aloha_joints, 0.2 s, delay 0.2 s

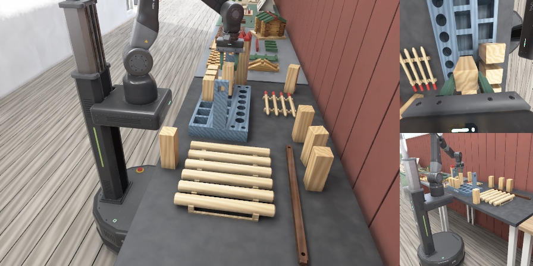R joints -25 21 103 0 55 -64, 433 104 1008, 0 0 -100, -100 2 0, 49. Torso joints 477. Base. Camera 487 -1086 1454, -12 82 -56, 99 15 1
[-0.438, 0.375, 1.794, 0.001, 0.968, -1.110, 0.45, 0.477, 0.000, 0.000, 0.000]

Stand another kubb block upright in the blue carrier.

[-0.439, 0.401, 1.814, 0.001, 0.923, -1.109, 0.36, 0.477, 0.000, 0.000, 0.000]
